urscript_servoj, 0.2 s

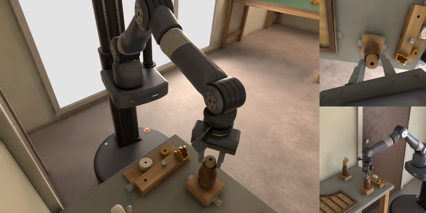R joints -3 58 45 0 78 -129, 672 31 154, -1 0 -100, -75 -66 0, 39. Torso joints 503. Base. Camera 951 -252 644, -71 33 -62, 43 90 -1
servoj([-0.0485, 1.0036, 0.7799, 0.0049, 1.3623, -2.2471])
rq_move(164)
set_torso([0.503])
set_base([0.000, 0.000, 0.0000])

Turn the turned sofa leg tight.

servoj([-0.0500, 1.0074, 0.7721, 0.0027, 1.3685, -2.4624])
rq_move(255)
